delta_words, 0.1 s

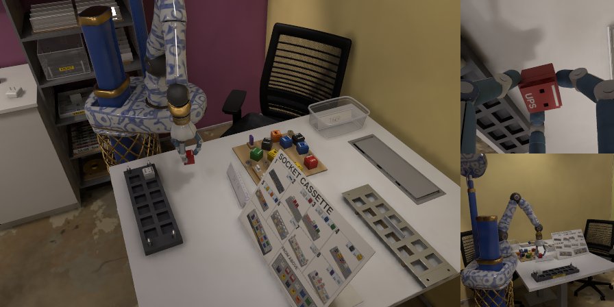R -173 825 987, 2 100 0, 83 -2 -56, 43, tips 0 -29 146, 25 15 146, -26 15 146. Base. Camera 962, -1 64 77, 100 2 0

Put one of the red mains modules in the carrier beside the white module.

R left 66 down 5 near 20 ccw 5 tipleft 1 close 15t500512495i486490494m513491494 B500500500
